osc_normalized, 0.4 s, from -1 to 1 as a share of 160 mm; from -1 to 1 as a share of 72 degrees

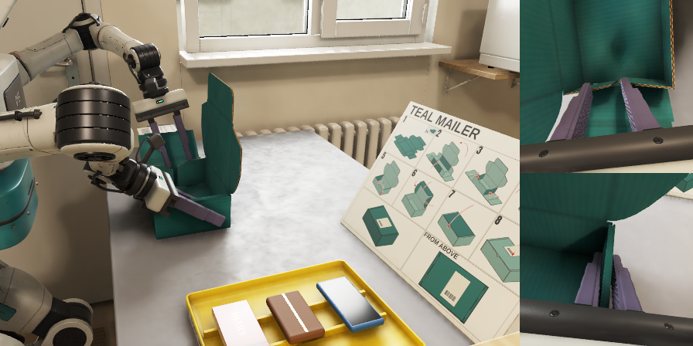R 507 -156 30, 82 -1 -58, 1 -100 3, 14. L 468 83 80, 21 -21 -95, -98 -4 -21, 44. Base. Camera 317 -999 500, 30 87 -39, 95 -32 0

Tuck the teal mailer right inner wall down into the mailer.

[-0.001, -0.017, -0.010, -0.009, 0.000, -0.012, 0.80, 0.000, 0.000, 0.000, 0.000, 0.000, 0.000, 0.30, 0.000, 0.000, 0.000]
